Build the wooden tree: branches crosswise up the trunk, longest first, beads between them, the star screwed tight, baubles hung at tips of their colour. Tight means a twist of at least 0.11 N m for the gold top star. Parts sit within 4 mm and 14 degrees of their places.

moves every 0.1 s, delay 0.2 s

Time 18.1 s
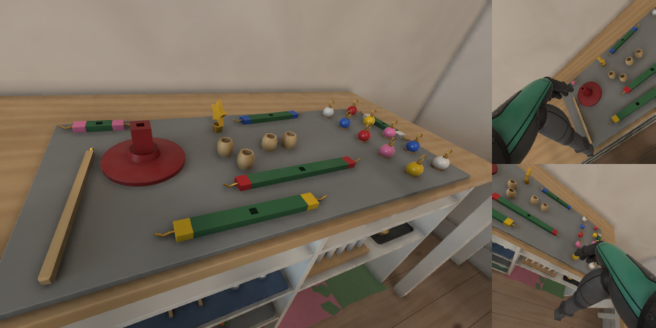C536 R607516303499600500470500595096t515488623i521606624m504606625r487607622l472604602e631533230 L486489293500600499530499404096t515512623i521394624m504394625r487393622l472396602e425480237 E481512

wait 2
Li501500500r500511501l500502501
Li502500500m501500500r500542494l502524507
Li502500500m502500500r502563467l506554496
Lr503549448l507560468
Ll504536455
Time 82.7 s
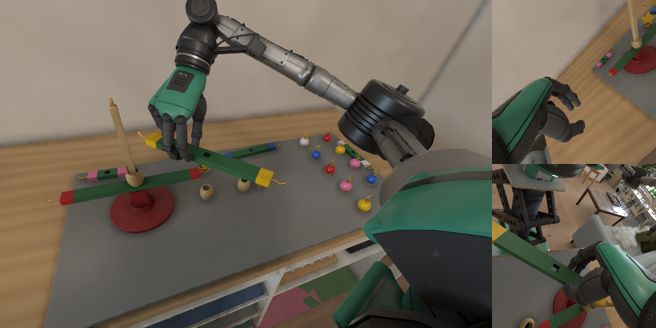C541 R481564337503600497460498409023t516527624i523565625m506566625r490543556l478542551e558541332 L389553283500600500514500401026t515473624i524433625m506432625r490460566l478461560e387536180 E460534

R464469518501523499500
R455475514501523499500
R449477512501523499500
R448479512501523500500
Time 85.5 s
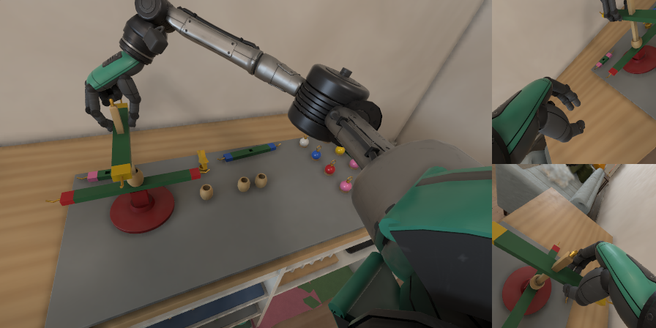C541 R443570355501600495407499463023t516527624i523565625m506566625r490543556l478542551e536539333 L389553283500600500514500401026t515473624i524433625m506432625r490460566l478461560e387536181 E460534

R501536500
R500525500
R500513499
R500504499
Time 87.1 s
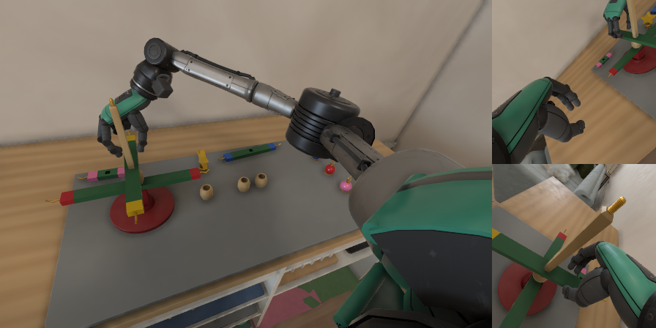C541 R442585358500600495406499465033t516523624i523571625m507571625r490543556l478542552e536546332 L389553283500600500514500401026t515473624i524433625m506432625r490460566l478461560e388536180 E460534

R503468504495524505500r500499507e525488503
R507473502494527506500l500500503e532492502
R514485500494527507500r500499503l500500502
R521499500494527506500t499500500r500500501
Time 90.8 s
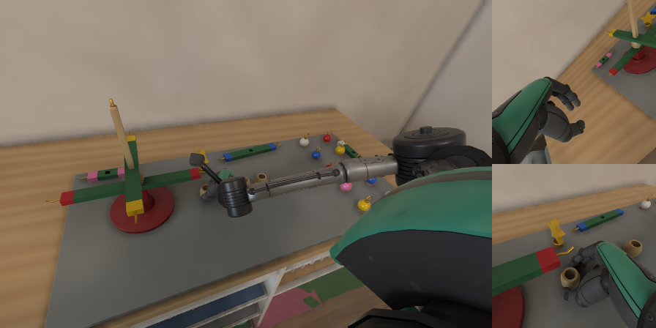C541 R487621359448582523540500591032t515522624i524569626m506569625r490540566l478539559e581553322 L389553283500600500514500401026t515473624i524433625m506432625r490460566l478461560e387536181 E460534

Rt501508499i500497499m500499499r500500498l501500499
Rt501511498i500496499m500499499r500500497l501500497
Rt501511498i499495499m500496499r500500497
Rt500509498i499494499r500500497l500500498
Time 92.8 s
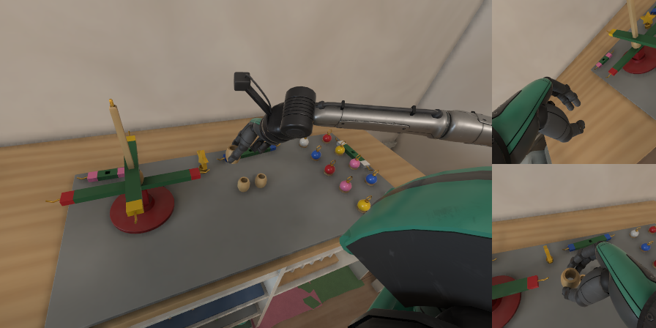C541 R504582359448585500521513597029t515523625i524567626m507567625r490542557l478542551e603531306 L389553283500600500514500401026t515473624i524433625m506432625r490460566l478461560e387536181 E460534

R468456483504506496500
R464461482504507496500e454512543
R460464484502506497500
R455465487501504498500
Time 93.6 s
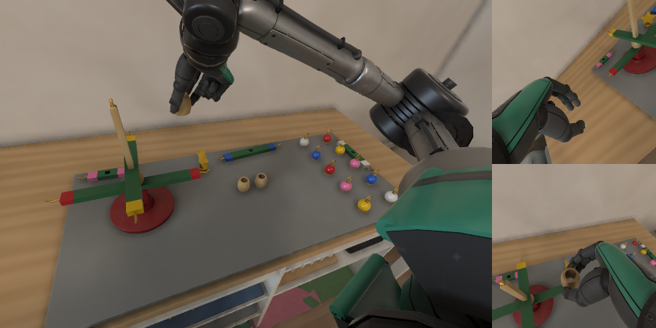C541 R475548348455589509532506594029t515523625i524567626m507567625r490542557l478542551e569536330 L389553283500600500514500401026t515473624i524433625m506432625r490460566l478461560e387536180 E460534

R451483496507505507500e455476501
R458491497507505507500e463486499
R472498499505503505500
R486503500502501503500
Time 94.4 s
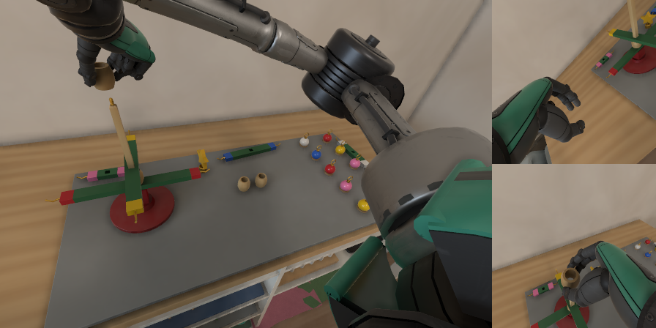C541 R447539346448582522540501592029t515523625i524567626m507567625r490542557l478542551e539526333 L389553282500600500514500401026t515473624i524433625m506432625r490460566l478461560e388536180 E460534

R501504500499500499500
R501509501499500498500
R501514501499500498500
R501517500499500499500
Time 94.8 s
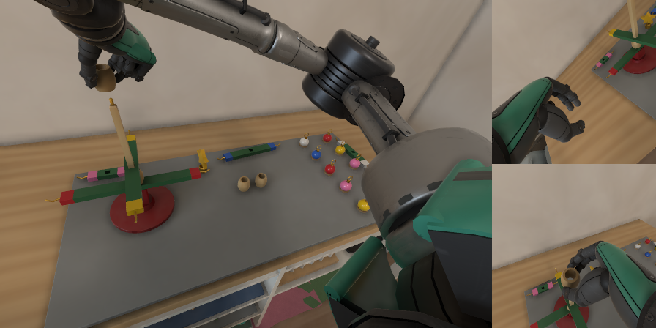C541 R447540346448583521540501592029t515523625i524567626m507567625r490542557l478542551e539527333 L389553282500600500514500401026t515473624i524433625m506432625r490460566l478461560e388536181 E460534

R501519500
R501519500t502509498
R500524500e503507500
R500529500
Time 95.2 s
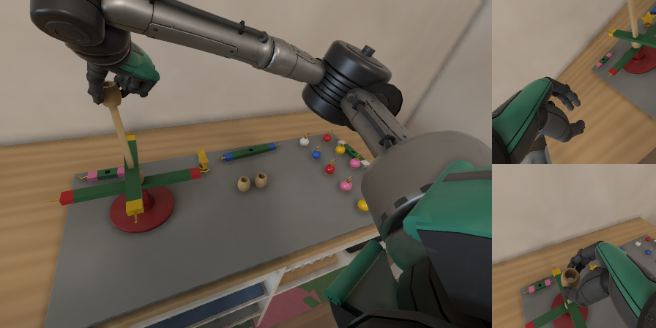C541 R447548346450584521540502592029t515523625i524567626m507567625r490542557l478542551e540530333 L389553282500600500514500401026t515473624i524433625m506432625r490460566l478461560e388536181 E460534

R500535499
R500539500
R500541500
R500543500e504515500
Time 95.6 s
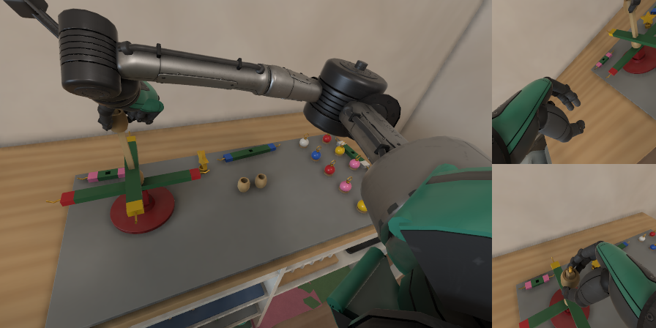C541 R447562346450584521540501592029t516523625i524567626m507567625r490542557l478542551e541535334 L389553283500600500514500401026t515473624i524433625m506432625r490460566l478461560e387536181 E460534

R500541499e502513499
R501536499e501513499
R501525499
R501514500
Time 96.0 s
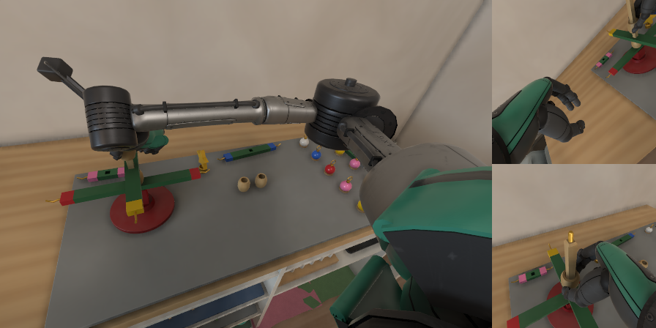C541 R447580346450584521540501592029t516523625i524567626m507567625r490542557l478542551e543542333 L389553283500600500514500401026t515473624i524433625m506432625r490460566l478461560e387536180 E460534

R500505500
R500501500t500509498i499495499
hold
hold
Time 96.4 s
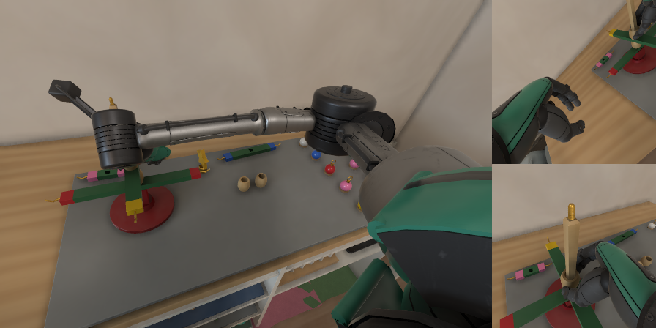C541 R447585346450584521540501592029t516523625i524567626m507567625r490542557l478542551e543545333 L389553283500600500514500401026t515473624i524433625m506432625r490460566l478461560e387536181 E460534

Rt499507499i499496499m500497499
Rt500502500i500499500m500499500
Rt500499500i500501500m500501500
R501500500t500499500i500502500m500502500
R503496499t500499500i500502500m500502500
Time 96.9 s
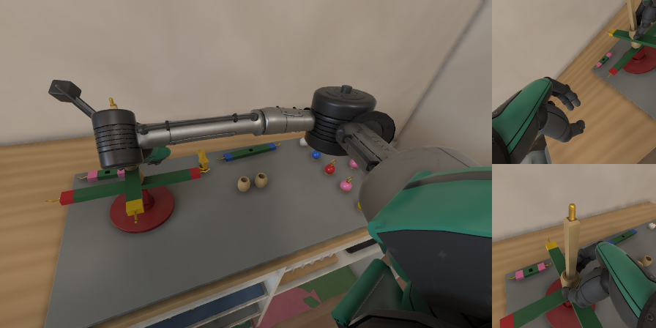C541 R447585346450584521540501592030t516522625i524567626m507567625r490542557l478542551e543545333 L389553283500600500514500401026t515473624i524433625m506432625r490460566l478461560e387536181 E460534

R506490498t500501500i500500499m499500500
R512483498500500499500t500497500i500503500m500503500
R519481500500498498500t500494500i500507500m500507500r500500502l501498502
R527489511500495496500t499496500i500506500r501497504l501498503
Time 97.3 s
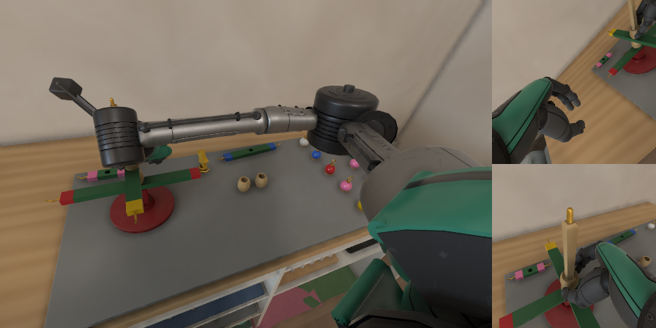C541 R449583346450584521540501592033t516521625i524569626m506569625r490542557l478542551e544544333 L389553282500600500514500401026t515473624i524433625m506432625r490460566l478461560e388536180 E460534

R533501524500491494500t499500500r500498506l500498506e543493495
R539510536500488492500e551492491
R542515542500486491500r500500502l500499503e551493487
R543518544500485490500r500500502l501500502
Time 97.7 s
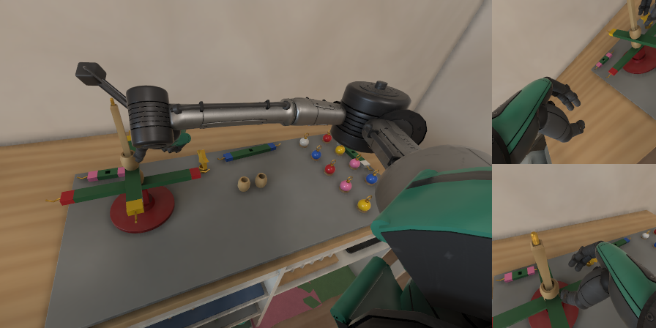C541 R460580350453587517533499594043t515517625i524575625m506575625r490540561l479539555e557541333 L389553283500600500514500401026t515473624i524433625m506432625r490460566l478461560e388536181 E460534

R543517545501485490500r500500502l501500502
R543518545501485490500r500500502
R543518545501485490500r500500502
R543519545501486490500
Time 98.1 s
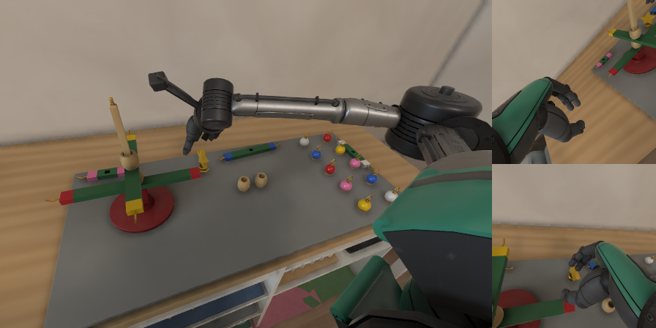C541 R478587368463593508512496599042t515518625i524576625m506576625r490540564l479539559e577539326 L389553282500600500514500401026t515473624i524433625m506432625r490460566l478461560e387536180 E460534

R542519545501486490500
R542519544501485490500
R542519544501485490500
R542519544501486490500e496498503
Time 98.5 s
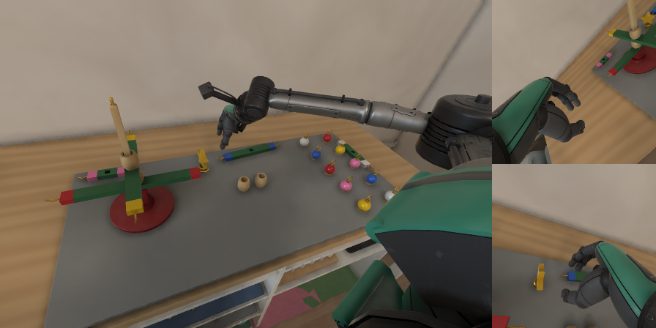C541 R497595387477597502489495599042t515518625i524576625m506576625r490540566l479539559e586539321 L389553282500600500514500401026t515473624i524433625m506432625r490460566l478461560e387536181 E460534

R541519543501486490500e491500506
R538519541501486491500
R533521534501488492500
R521517522501493494500
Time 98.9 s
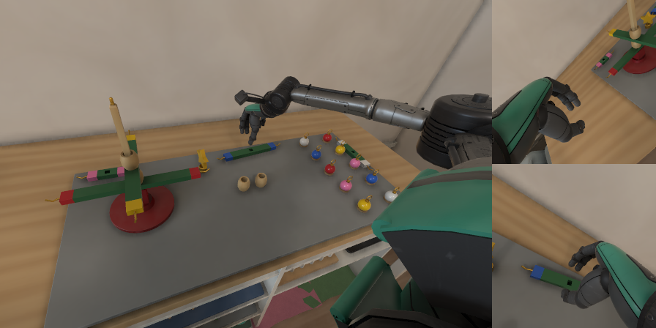C541 R516603406491600499467498594042t515518625i524576625m506576625r490540566l479539559e585539322 L389553282500600500514500401026t515473624i524433625m506432625r490460566l478461560e387536180 E460534

R510513511501496497500
R503507504
R501502500501500499500
R500500499
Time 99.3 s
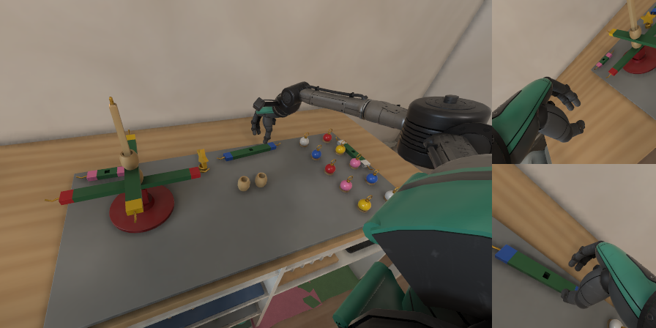C541 R527610416500600499456501590042t515518625i524576625m506576625r490540566l479539559e579542325 L389553282500600500514500401026t515473624i524433625m506432625r490460566l478461560e387536180 E460534

hold
R500501500
R500505499
R500510499499500500500
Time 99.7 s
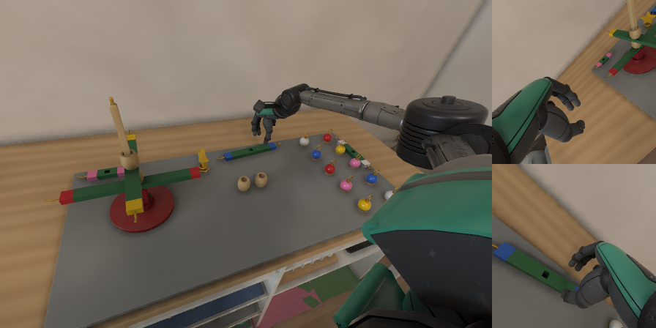C541 R527611417500600500456500590042t515518625i524576625m506576625r490540566l479539559e579542325 L389553282500600500514500401026t515473624i524433625m506432625r490460566l478461560e387536181 E460534

R500518499
R500523499t500504500i500497500m500497500
R500521499t500506500i500495500m500495500
R500514500t500506500i500495500m500495500
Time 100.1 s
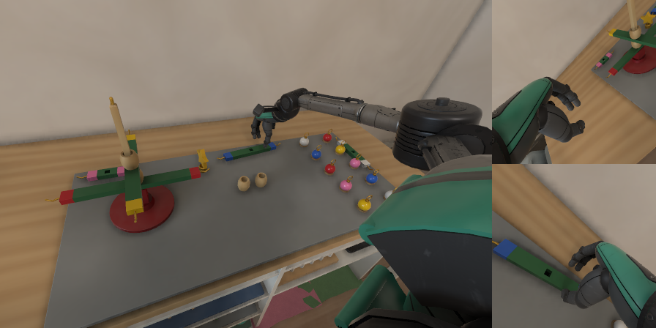C541 R527615416500600499456501590042t515518625i524576625m506576625r490540566l479539559e578543325 L389553282500600500514500401026t515473624i524433625m506432625r490460566l478461560e387536181 E460534

R500507500t500505500i500495500m500495500
Rt500501500i500495500m500495500
Ri500495500m500495500
Ri500495500m500494500
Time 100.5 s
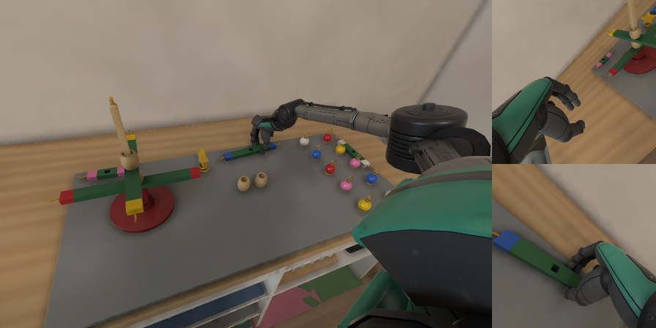C541 R527622416500600499456501590030t515525625i524570625m506570625r490540566l479539559e576545326 L389553282500600500514500401026t515473624i524433625m506432625r490460566l478461560e387536180 E460534

Ri500499500m500494500
Rm500494500
Rm500493500
Rt500508498i499496499m500496498r500500499
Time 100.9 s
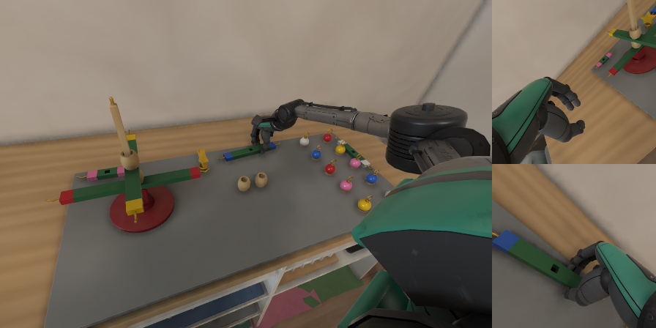C541 R527622416500600499456501590027t515524625i524565626m507565626r490540566l479539559e576545326 L389553282500600500514500401026t515473624i524433625m506432625r490460566l478461560e388536181 E460534

Rt501515497i499493499m499495497r500500497l500501498
Rt501519495i499492498m499492496l501500497
Rr500500497l501500497
Ri499492498r500500497l501500498
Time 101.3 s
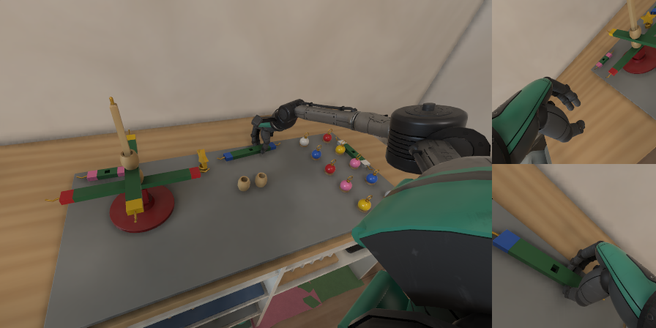C541 R527622416500600499456501590024t515525625i524564625m506564626r490540564l479539558e576545326 L389553282500600500514500401026t515473624i524433625m506432625r490460566l478461560e388536181 E460534

R500500499m500491497r500500497l500500498
R500494499r500500497l500500498
R500486499
R497473499i499491497m499491496r500501497l500501498
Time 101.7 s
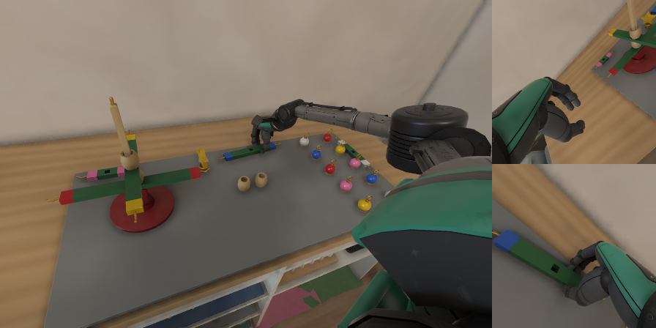C541 R527622416501600499456501590023t515526624i524564626m507564626r490540561l479539555e576545326 L389553282500600500514500401026t515473624i524433625m506432625r490460566l478461560e388536181 E460534

R491463497
R481458492500501500500
R471457488r500501499l500501498
R465457485499501501500e497487502
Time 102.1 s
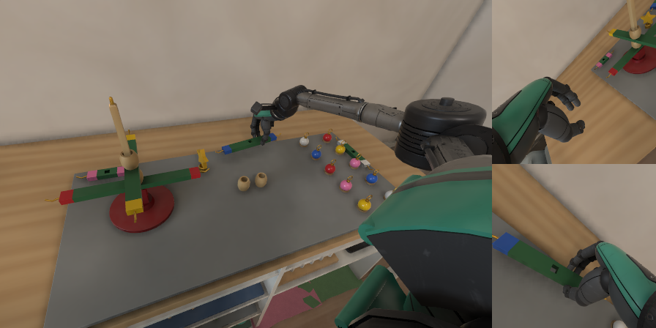C541 R525610415500600499456501590023t515526624i524563625m506564625r490541558l479540553e579542325 L389553282500600500514500401026t515473624i524433625m506432625r490460566l478461560e387536181 E460534

R461458483499501501500
R459458482r499501499l500501500
R459459481500501500500
R459458482500501501500
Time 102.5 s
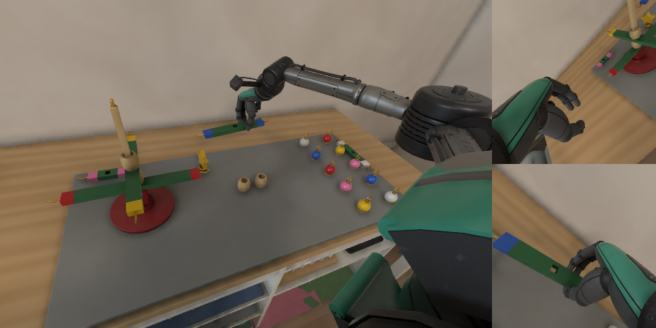C541 R509593408499600498458501591023t515526624i524563625m506564625r490542557l478541551e578538326 L389553283500600500514500401026t515473624i524433625m506432625r490460566l478461560e387536181 E460534

R459458482499501501500
R460458482499501501500
R461459480e477485507
R463461475500501500500
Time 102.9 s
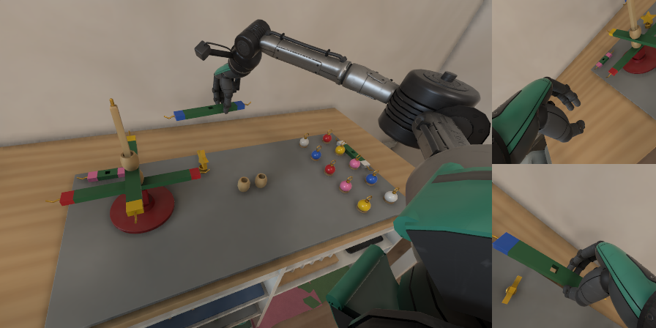C541 R491575401498600498459501591023t515526624i524563625m506564625r490542556l478542551e571535329 L389553283500600500514500401026t515473624i524433625m506432625r490460566l478461560e387536181 E460534

R466464468500502500500
R471468459499501501500
R474470454499501501500
R476471452e487485501
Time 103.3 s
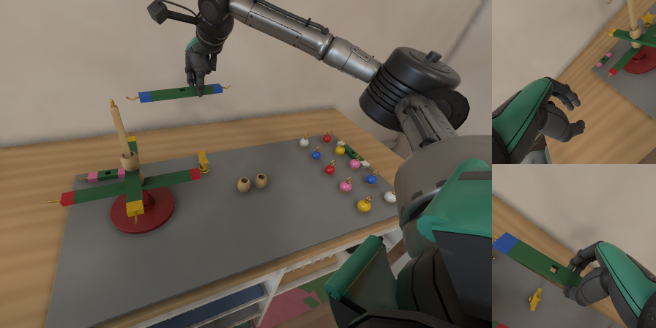C541 R475559389497600498461501592023t515526624i524563625m506564625r490542556l478542551e562529331 L389554283500600500514500401026t515473624i524433625m506432625r490460566l478461560e388536181 E460534

R475472451500501500500
R475472451499501501500
R476472452499501501500
R479477457
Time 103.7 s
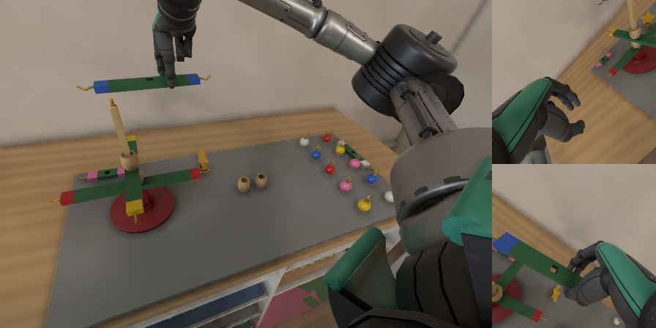C541 R464546368496600498462500593023t515526624i524563625m506564625r490542556l478542551e557523332 L389553283500600500514500401026t515473624i524433625m506432625r490460566l478461560e387536181 E460534

R482484464499501500500
R488493477e487490498
R494500489
R499502496
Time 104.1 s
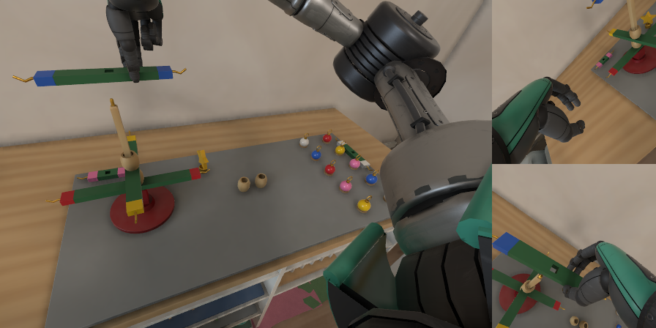C541 R456538351495600497464501593023t515526624i524563625m506564625r490542556l478542551e548518332 L389553283500600500514500401026t515473624i524433625m506432625r490460566l478461560e388536181 E460534

R500501499
hold
hold
R500504500
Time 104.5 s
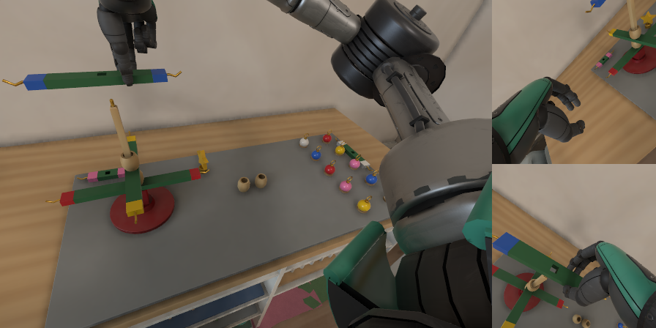C541 R455539350495600497464501593023t515526624i524563625m506564625r490542556l478542551e547517331 L389553283500600500514500401026t515473624i524433625m506432625r490460566l478461560e387536180 E460534

R501509501501500501500
R501515501
R501519501
R501520501
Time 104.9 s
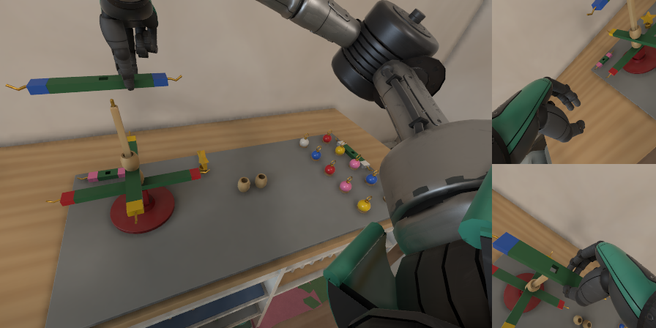C541 R455541350495600498464500593023t515526624i524563625m506564625r490542556l478542551e547518332 L389553283500600500514500401026t515473624i524433625m506432625r490460566l478461560e388536181 E460534

R500518500
R500518500
R501520499
R500526499
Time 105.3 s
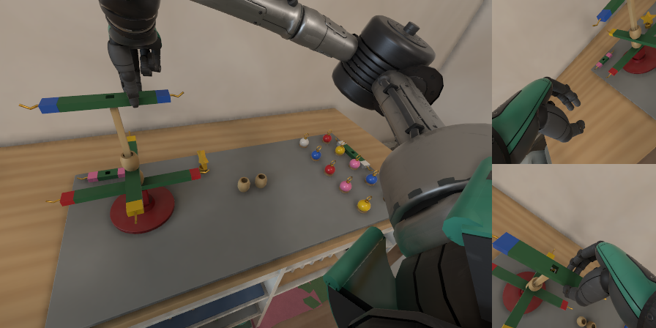C541 R455550350495600498464500593023t515526624i524563625m506564625r490542556l478542551e549522332 L389553283500600500514500401026t515473624i524433625m506432625r490460566l478461560e387536180 E460534

R500531499i498491497m500492497r500501499
R500535500e504510501
R500537500e504510501
R500535499500501501500e503511501
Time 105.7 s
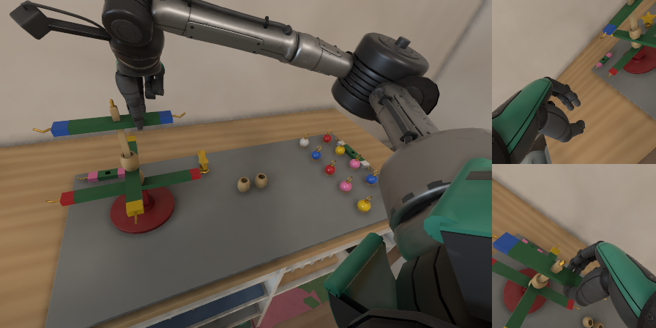C541 R455562350495600498464500593023t515526624i523563625m507564625r490543556l478542551e550526333 L389553283500600500514500401026t515473624i524433625m506432625r490460566l478461560e387536181 E460534

R501531499
R500521499
R500512500
hold
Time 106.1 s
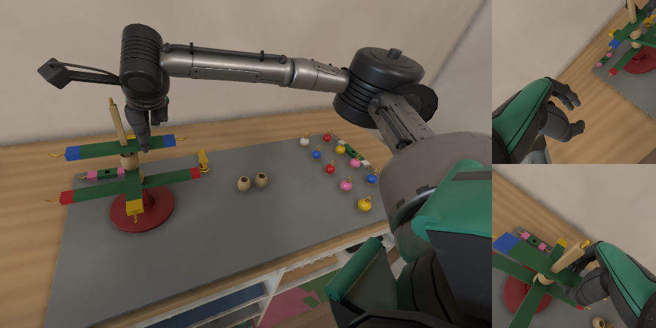C541 R455576350494600498465500594023t515526624i523563625m507564625r490543556l478542551e552530333 L389553282500600500514500401026t515473624i524433625m506432625r490460566l478461560e388536180 E460534

hold
hold
Rt501509498i500496499m500496499
Rt499500500i500499500m500499500
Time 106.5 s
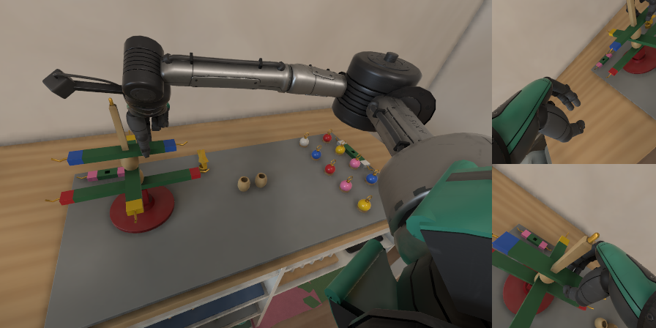C541 R455578350494600498465500594023t515526624i523563625m507564625r490543556l478542551e552532333 L389553282500600500514500401026t515473624i524433625m506432625r490460566l478461560e388536181 E460534

Rt500499500i500501500m500501500
R501499500t500499500i500502500m500502500
R503495500t500499500i500502500m500502500
R506490502t500501500i500499500m500500499
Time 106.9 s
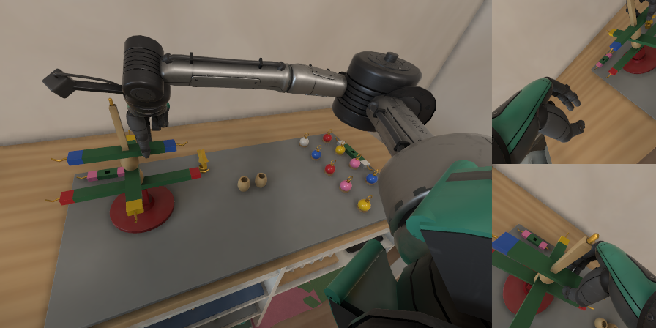C541 R455578350494600498465500594026t515523625i524565625m507565626r490543556l478542551e552532333 L389553282500600500514500401026t515473624i524433625m506432625r490460566l478461560e388536181 E460534

R512482505500499500500t500496500i500506500m500506500r500499501l500500501
R520477508499497501500t500491500i500512500m500512500r500498504l501498503
R533479512496493503500t500491500i500513500m500512500r500499503l501497504
R544484516494489506500r500499506l500499504
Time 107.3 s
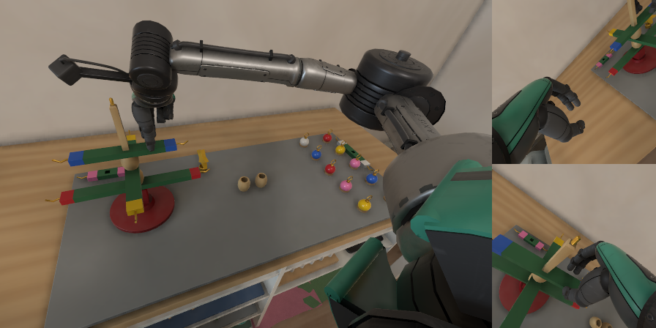C541 R459572351494600498464500593033t515521625i524569626m507569626r490542557l478542552e555530333 L389553282500600500514500401026t515473624i524433625m506432625r490460566l478461560e388536181 E460534

R553490518492485508500l500500503
R556498520490483509500r500500503l500500503
R551513519490482509500r500500502
R544528517490482509500r500500502l501500502
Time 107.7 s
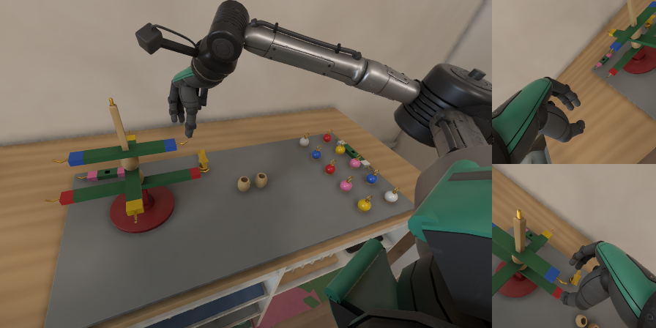C541 R478566357486598487447504585050t515514625i524579626m507579625r490541563l478540557e576532327 L389553282500600500514500401026t515473624i524433625m506432625r490460566l478461560e387536180 E460534

R538541515490482509500
R535549514490482510500r500500501
R534553514490482510500r500499501l500499501
R534552513491483510500
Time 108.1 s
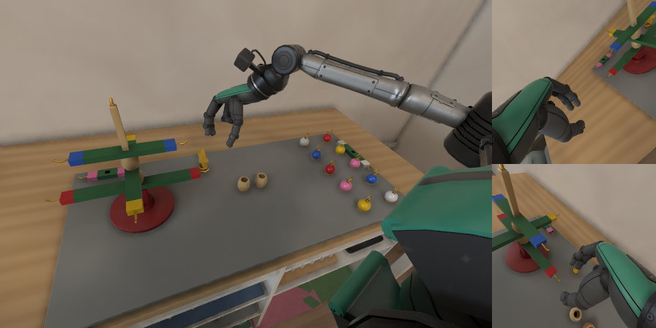C541 R496579364479592468426507567051t515514625i524579625m507579625r490541565l479540559e593535316 L389553282500600500514500401026t515473624i524433625m506432625r490460566l478461560e387536181 E460534

R530550511492484509500
R524545509493486507500e482509513
R515533506496491505500
R508519504499495503500
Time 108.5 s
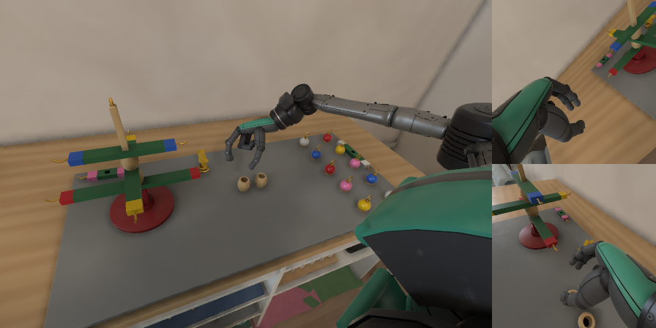C541 R510601368477584451411503546051t515514625i524579625m507579625r490540566l478539560e591539317 L389553282500600500514500401026t515473624i524433625m506432625r490460566l478461560e387536180 E460534

R504510500
hold
hold
R500500500
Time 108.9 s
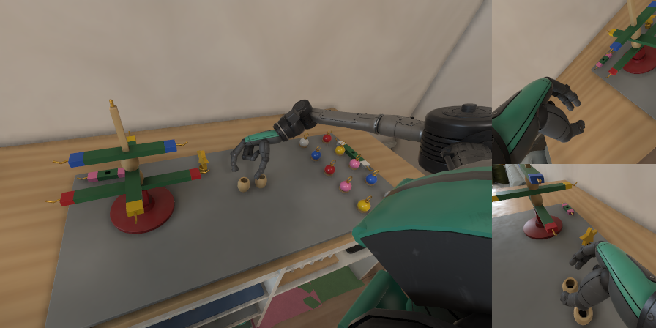C541 R513609370477582447408501540051t515514625i524579625m507579625r490540566l478539560e586542321 L389553283500600500514500401026t515473624i524433625m506432625r490460566l478461560e387536180 E460534

R499501500
R499505500
R499511500t500503500i500497500m499497500
R499519500t500505500i500495500m499495500
R499524500t500505500i500495500m500495500
